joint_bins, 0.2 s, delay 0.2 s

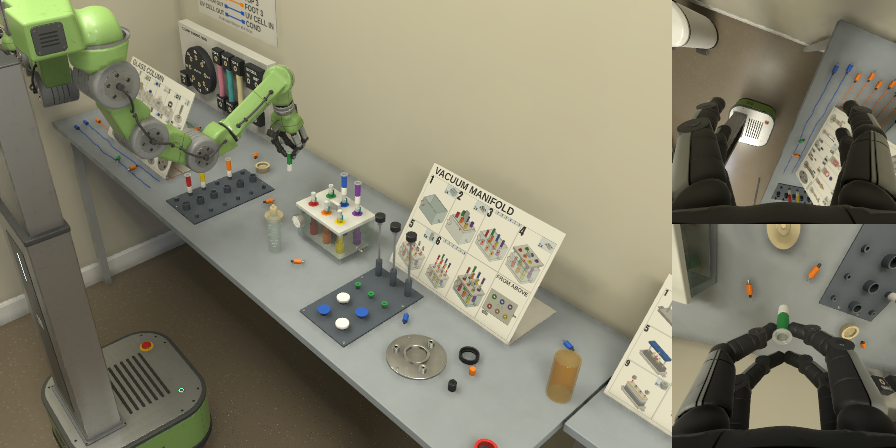R joints -5 20 22 75 134 134 23, 615 -133 185, 20 9 -98, -40 92 0, 9, tips 19 -14 146, 18 12 146, -18 6 144, -18 -6 144. L joints 85 10 77 28 113 156 -133, 121 686 285, 0 -1 -100, 95 32 0, 126, tips 18 74 147, 18 -74 147, -18 -74 147, -18 74 147. Torso joints 791. Base. Camera -418 -1652 1204, 51 64 -58, 78 -62 0

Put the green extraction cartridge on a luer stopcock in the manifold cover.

146 133 134 119 125 137 104 0 128 128 128 128 128 128 128 128 128 128 128 128 128 128 128 128 128 128 128 255 128 128 128 128 128 128 128 128 128 128 128 128 128 128 128 128
